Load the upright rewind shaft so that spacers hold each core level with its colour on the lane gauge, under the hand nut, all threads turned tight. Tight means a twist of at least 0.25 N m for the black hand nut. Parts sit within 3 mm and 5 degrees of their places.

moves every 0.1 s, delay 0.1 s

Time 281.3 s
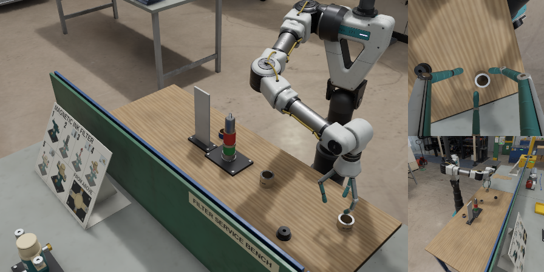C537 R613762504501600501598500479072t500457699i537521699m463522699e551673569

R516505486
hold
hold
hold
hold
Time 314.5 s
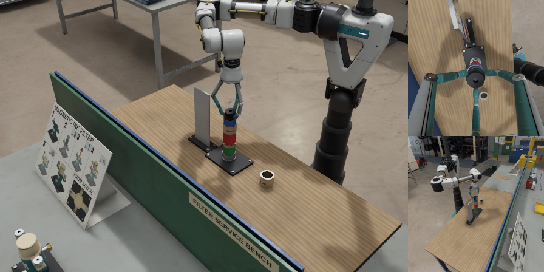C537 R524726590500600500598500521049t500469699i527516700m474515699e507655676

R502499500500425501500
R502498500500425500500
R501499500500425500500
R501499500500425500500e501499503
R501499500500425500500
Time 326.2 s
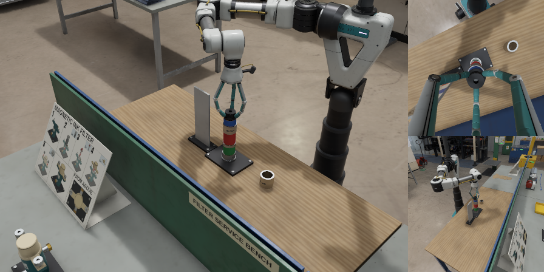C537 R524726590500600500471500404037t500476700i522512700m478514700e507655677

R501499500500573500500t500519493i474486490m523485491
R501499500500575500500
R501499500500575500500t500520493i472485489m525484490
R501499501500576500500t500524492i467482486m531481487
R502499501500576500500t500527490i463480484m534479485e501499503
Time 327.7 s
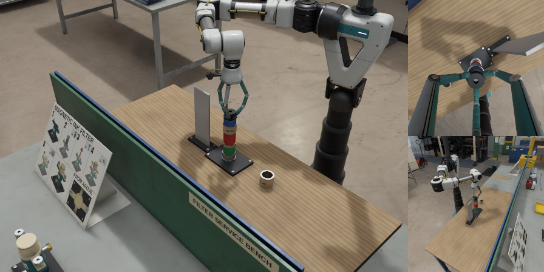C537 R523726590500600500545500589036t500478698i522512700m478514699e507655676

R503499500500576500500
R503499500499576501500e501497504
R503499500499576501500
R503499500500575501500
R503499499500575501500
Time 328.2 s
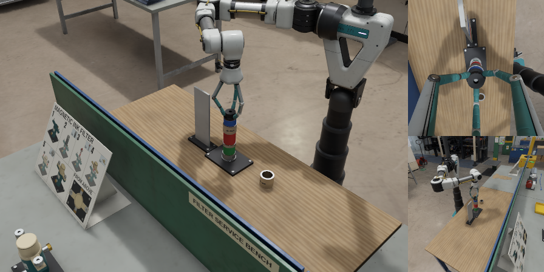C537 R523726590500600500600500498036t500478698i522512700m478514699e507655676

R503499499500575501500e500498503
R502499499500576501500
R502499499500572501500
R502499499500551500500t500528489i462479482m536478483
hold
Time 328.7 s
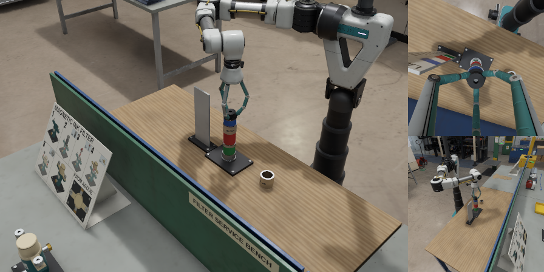C537 R524726590500600500545500411036t500478698i522512700m478514699e507655677

R501498500500509500500
Rt500530489i460478481m538477482
Rt500531488i458477480m540476481
R502498499t500528489i462479482m537478483
Rt500531488i458477480m540476481
Rt500527490i462479483m536478484
R501498499501499501500t500513496i478488492m521487492
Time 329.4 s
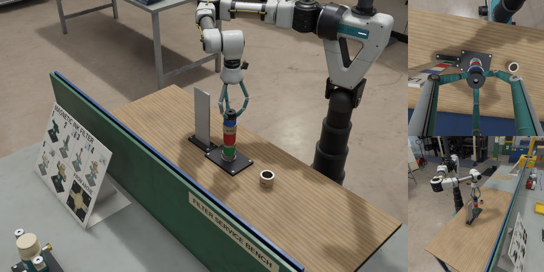C537 R524727590500600499532499405036t500479698i522512700m478513699e507655677

R501498499501498501500t500497500i498499498m503498498
R501498499501496501500t500491501i505504500m496502500
R501498500501482500500t500490501i506504500m495503500
R502499501501460500500t500492501i506504501m494504501
R502499501500440500500t500498500i502501500m498501500
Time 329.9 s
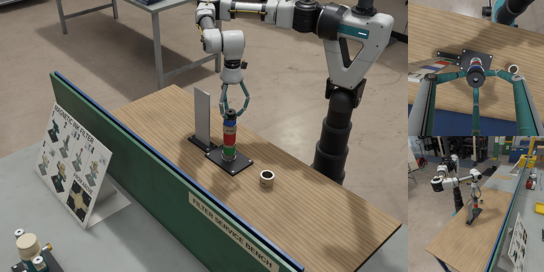C537 R524726590500600500543500410048t500469699i526515699m474515699e507655676

R502499500500429500500t500501500e501499504
R502499500500426500500i499500500
R502499500500425500500
R502499500500425500500
R501499500500425500500
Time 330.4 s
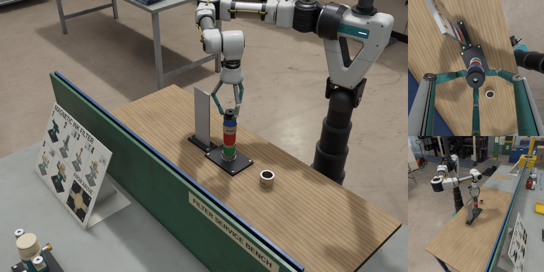C537 R524726590500600500600500492050t500469699i527516700m473515699e507655676

R501499501500425501500e501499503
R502499500500425501500
R502498500500425500500
R502498500500425500500
R501499500500425500500e501499504
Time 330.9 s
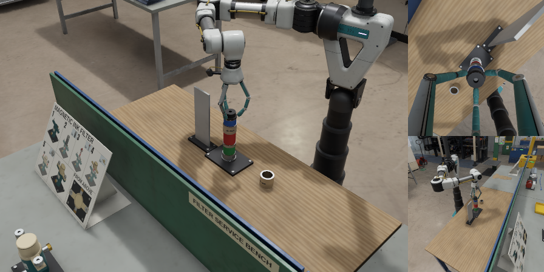C537 R524726590500600500552500586050t500469699i527516700m473515699e507655676

R501499500500425500500
R502499500500425500500
R502499500500425500500
R502499500500424500500
R502498500500424500500e501499504
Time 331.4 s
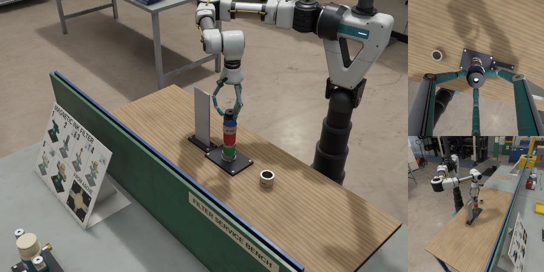C537 R524727590500600500446500584050t500469699i527516700m473515699e507655676

R502498501500425500500
R502499500500425500500
R501499500500425500500
R501499500500425500500e501500503
R501499500500425500500
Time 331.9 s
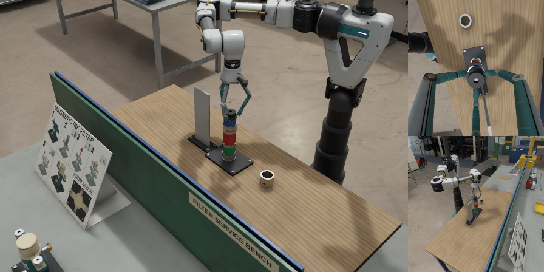C537 R524726590500600500401500489050t500469699i527516700m473515699e507655676

R502499500500425500500
R502498500500425500500
R502498500500425500500e501499503
R502499500500438500500
R502499500500462500500
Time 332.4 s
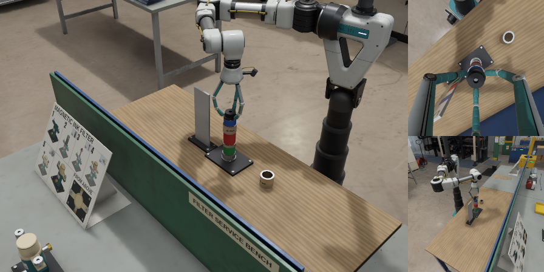C537 R524726590500600500466500406050t500469699i527516700m473515699e507655677

hold
hold
hold
hold
Rt500504500i496497500m504498500
hold
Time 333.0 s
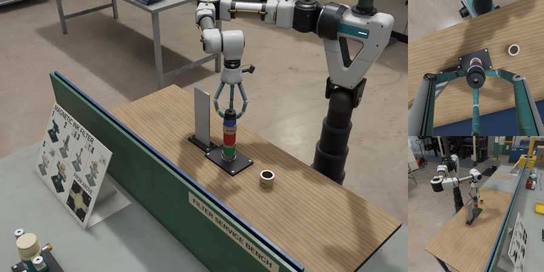C537 R524726590500600500488500401049t500469699i527516700m473515699e507655677

R501499500500502500500t500504500i496497500
R501499500500507500500t500504500i496498500m504498500
R502499500500527500500t500504500
R502499500500550501500t500503499i495498499m503498499
R502499500500566501500t500516495i478488492m520488493
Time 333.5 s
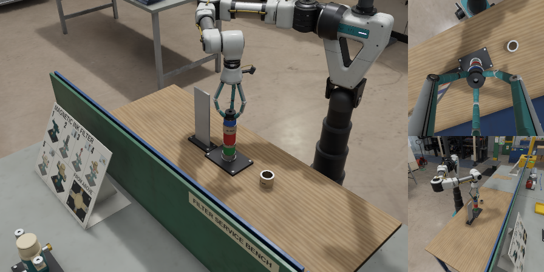C537 R524726590500600500470500404037t500475699i522512700m479513699e507655677

R502499501500573500500t500528489i463479483m535479484e501499503
R502499501500575500500t500526491i464480484m534479485
R502499501500576500500t500527490i461478482m537477483
R502499501500576500500t500531488i456476478m542474479
R502499501500575499500t500535486i452473474m546472475e501499503
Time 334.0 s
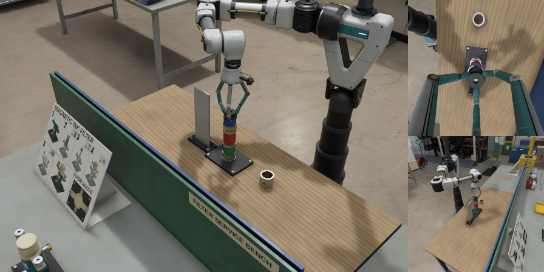C537 R524727590499600500402499481036t500478698i522512700m479514699e507655676

R502499501500575499500t500536485i450472472m548470474
R502499501500575499500
R502499501500576499500
R503499501499576500500
R503499501499576500500e501498505
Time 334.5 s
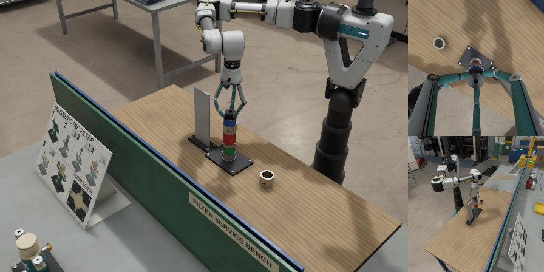C537 R523727590499600501449499586035t500478698i522511700m479514699e507655676

R503499501499575500500
R503499500499575500500
R503499500499575500500
R503499500499576500500
R503499500499576500500
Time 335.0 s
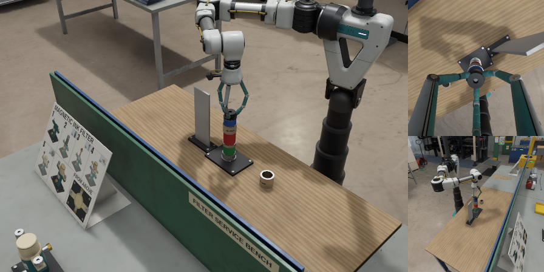C537 R523727590500600501545499589035t500478698i522511700m479514699e507655676

R503499500499576501500e501498506
R503499500499575501500
R503499500500575501500
R502499500500575501500
R502499499500576501500
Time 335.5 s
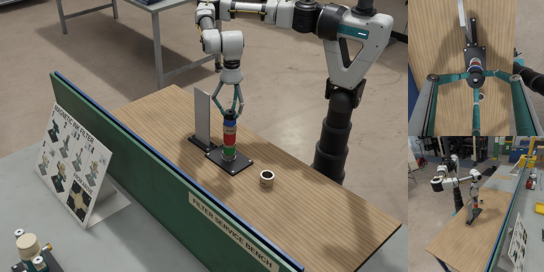C537 R524727590501600500600499499035t500478698i522511700m478514699e507655677

R502499499500576501500e501500502
R502499500500576501500t500530489i458477479m541475480
R502499500501571501500t500529489m540476481
R502499500501551501500t500527490i461478481m537477482
Rt500525491i463479483m535478484
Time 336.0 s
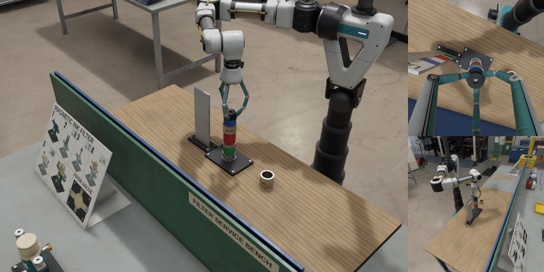C537 R524727590500600499546499411036t500478698i522512700m478514699e507655677

hold
R501499500
hold
Rt500529489i459477480m540476481
Rt500525491i463479483m535478484
Ri464480483
Rt500517495i473485489m526484490
R501499500501499500500t500503499i491495496m509494497
R501499500501497500500t500493502i503503500m496501500
R501499500501492500500t500491502i505504500m494502500
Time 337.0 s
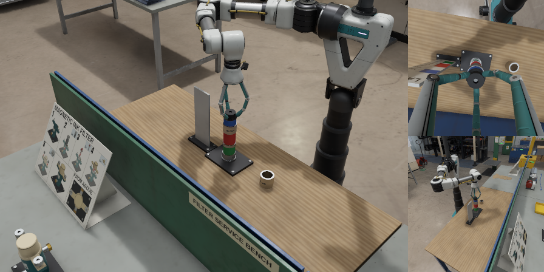C537 R524727590500600500533500406036t500477698i522512700m478514699e507655677

R502498500500473500500t500491502i506504501m493502501
R502498500500452500500t500496500i504502500m496502500
R502498500500436500500t500500499i501500500m499500500
R502499500500431501500t500501500m501500500
R502499500500429501500t500501500
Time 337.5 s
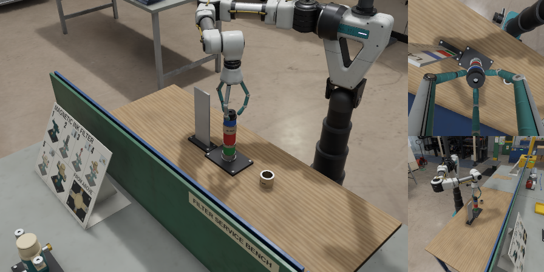C537 R524727590500600500572500430051t500468699i527516700m472516699e507656676

R502499500500429500500
R502499500500428500500
R501499500500429500500
R501499500500429500500
R501498500500429500500
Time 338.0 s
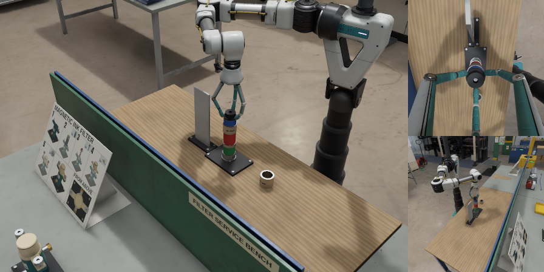C537 R524727590500600500596500528049t500469699i527515700m473516699e507657676

R502499500500428500500
R502499500500428500500
R502499500500428500500
R502498500500429500500
R502499500500429500500
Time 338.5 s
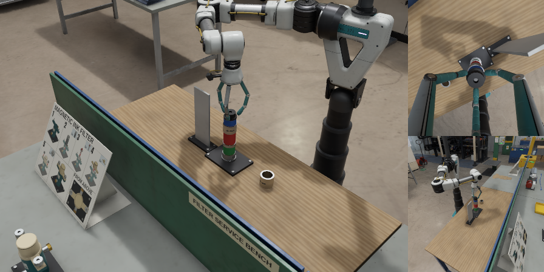C537 R524727590500600500522499597049t500469699i527515700m473516699e507658676

R502499500500429500500
R502499500500428500500
R501498500499428500500e501486505
R502498500500429500500
R501498500500429500500
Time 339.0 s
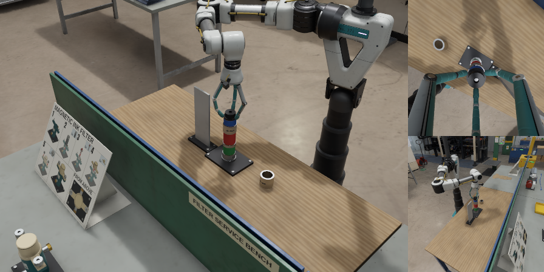C537 R524727590500600500419500559049t500469699i527515700m473516699e507655676

R502499501500429500500
R501499500500428500500
R501499501500429500500e501498505
R502499500500432500500
R502499500500452500500
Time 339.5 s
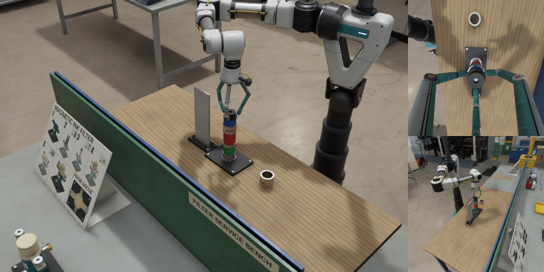C537 R524727590500600500409500459049t500469699i527515700m473516699e507655677

hold
R502499500500492500500
hold
hold
hold
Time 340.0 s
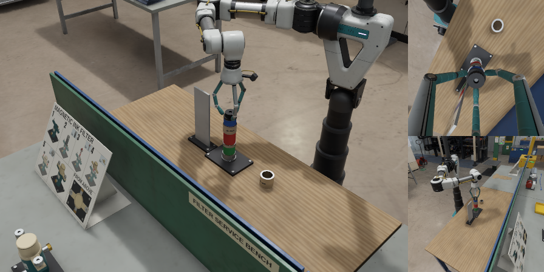C537 R524727590500600500426500432049t500469699i527515700m473516699e507655677

Rt500505500i496498500m504498500
R502499500500501500500
R502498500500502500500t500505500i496498500m504497500
R501498500500507500500t500505500i496498500m504497500
R501499500500526500500t500504499i494497499m505497499
R501499500500549500500t500518494i477487492m523487492
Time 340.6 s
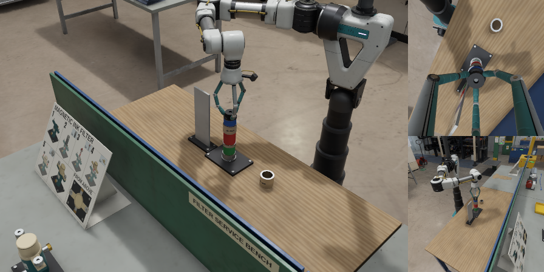C537 R524727590500600500423500436038t500475700i522513699m478513700e507655677

R502499500500565500500t500528490i466481485m534481485
R502499500500572500500t500525491i467483486m532481486
R502499501500573500500t500523492i468484487m530481487e501498504
R502499501500574500500
R502499501500574500500i468484487
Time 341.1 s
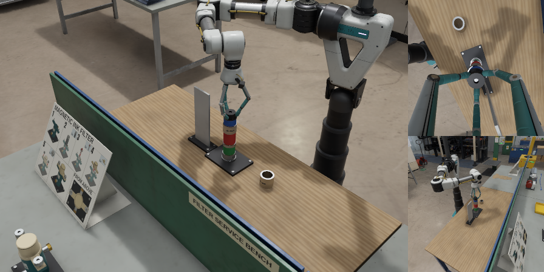C537 R524727590500600500403500526035t500478698i523511699m480514699e507655676

R502499501500574500500t500526491i464482484m534478484
R502499501500574499500t500529489i460479481m538476481
R502499501500574499500t500533487i456477478m542474478e501500503
R502499501500574500500
R503499501500574500500i455477478
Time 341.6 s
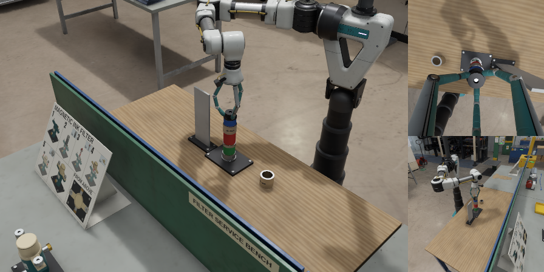C537 R523727590500600500479500598035t500478698i523510699m480514699e507655676

R503499501499574500500
R503499501499574500500e501498506
R503499501499574500500
R503499500499570500500
R503499500499550500500
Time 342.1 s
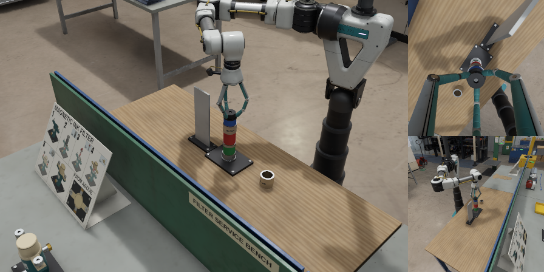C537 R523727590500600501577500564035t500478698i523509699m480514699e507655676

hold
R503499500500509500500
hold
hold
hold
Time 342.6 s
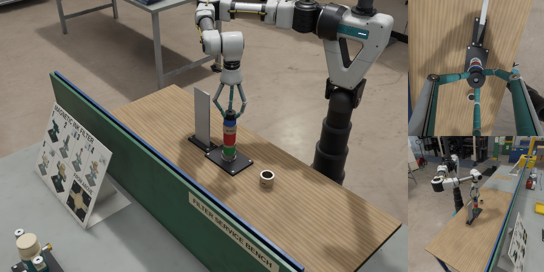C537 R523727590500600501594499535035t500478698i524509699m481515699e507655676

R503499501499522501500
R503499500499541501500
R503499500499539501500
R503499500500523501500
Ri454481479m539472479
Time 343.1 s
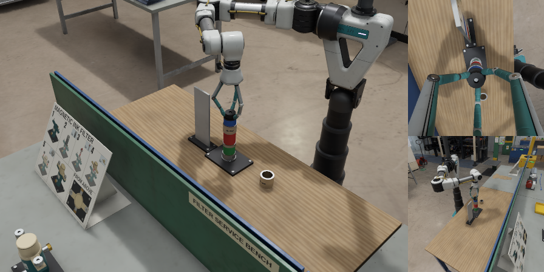C537 R523727590500600500600500500035t500478698i525506699m482517699e507655676

hold
hold
hold
R503499501499522500500t500531488m538471480
R503499501499541501500e501497507
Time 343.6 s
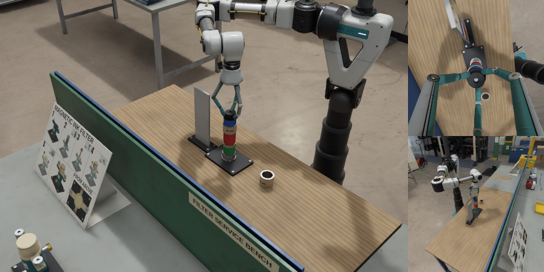C537 R523727590500600501600500495036t500478698i526506699m483517699e507655676

R503499501499540501500
hold
Ri454486480m535469480
Rt500529489i454488481m532469481
R504498501500501500500
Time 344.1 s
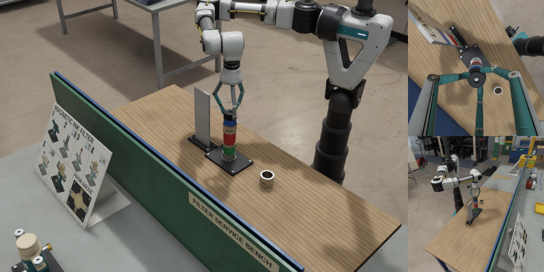C537 R523727589500600500591500458036t500479698i528501699m487521699e507654676

Ri455489482m530469482
hold
R504498501500512501500t500528490m530469483
R504498501500534501500
R504498501500541501500
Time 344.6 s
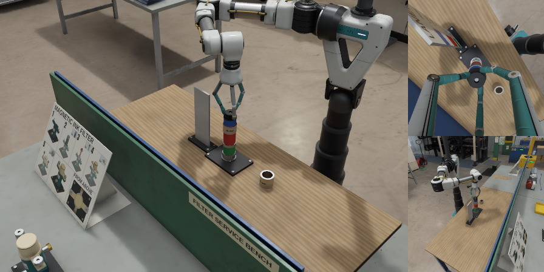C537 R523727590500600500584500446037t500479698i528499698m489523698e507655676

R504498500500531500500t500527490i456492483
Rt500525491i459496486m521467486
Rt500521493i462500489m515468489
Rt500518495i465503491m510470492
Rt500516495i468505492m507471493
